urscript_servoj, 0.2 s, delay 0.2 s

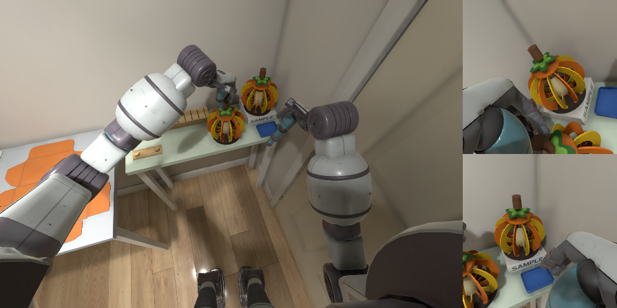R joints 10 13 1 133 15 -93 49, 536 -195 211, 12 46 -88, 88 -46 -12, 119, tips 21 -14 152, 30 130 154, 6 130 155. L joints 52 25 -49 103 35 -77 21, 685 -14 203, 0 2 -100, -85 53 1, 17, tips 22 -40 153, 34 -77 154, 8 -76 153. Torso joints 554. Base. Camera 113 -3 758, 51 -3 -86, -6 -100 0
servoj([0.1751, 0.2242, 0.0096, 2.3245, 0.2680, -1.6171, 0.8581]) # right
rq_move(0) # right
set_thumb([0.021, -0.014, 0.152]) # right
set_index([0.030, 0.130, 0.154]) # right
set_middle([0.006, 0.130, 0.155]) # right
servoj([0.9141, 0.4338, -0.8577, 1.8019, 0.6099, -1.3446, 0.3701]) # left
rq_move(220) # left
set_thumb([0.022, -0.040, 0.153]) # left
set_index([0.034, -0.077, 0.154]) # left
set_middle([0.008, -0.076, 0.153]) # left
set_torso([0.554])
set_base([0.000, 0.000, 0.0000])

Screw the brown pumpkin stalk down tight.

servoj([0.1798, 0.2249, 0.0106, 2.3245, 0.2693, -1.6190, 0.8580]) # right
servoj([1.0341, 0.4621, -0.9057, 1.5885, 1.2243, -1.2561, -0.5010]) # left
rq_move(251) # left
set_thumb([0.024, -0.056, 0.148]) # left
set_index([0.033, -0.069, 0.152]) # left
set_middle([0.008, -0.069, 0.151]) # left
set_base([0.000, 0.000, -0.0001])
